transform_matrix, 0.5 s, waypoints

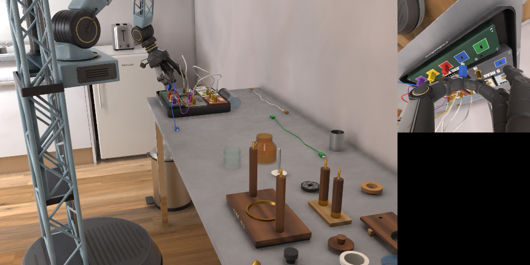R 547 317 111, 37 -25 -90, 72 68 10, 0, tips 0 -12 159, 30 95 176, 0 7 162, -30 95 176. Base. Camera -250 -1659 599, 41 85 -33, 90 -44 -3
matrix: -0.584 0.724 0.367 0.547 0.686 0.682 -0.253 0.317 -0.433 0.104 -0.895 0.111; gripper: 0.000; thumb: 0.000 -0.012 0.159; index: 0.030 0.095 0.176; middle: 0.000 0.007 0.162; ring: -0.030 0.095 0.176
base: 0.000 0.000 0.000

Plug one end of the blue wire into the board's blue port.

matrix: -0.506 0.781 0.366 0.544 0.706 0.619 -0.345 0.320 -0.496 0.084 -0.865 0.105; thumb: 0.000 -0.007 0.156; index: 0.030 0.098 0.175; middle: 0.000 -0.001 0.156; ring: -0.030 0.098 0.175
